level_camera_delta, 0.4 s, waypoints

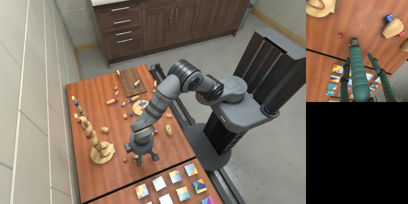R -62 857 318, -9 100 2, 6 -2 100, 79. Base. Camera 920, 0 79 61, 100 0 0

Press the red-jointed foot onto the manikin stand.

R490512492500499501500
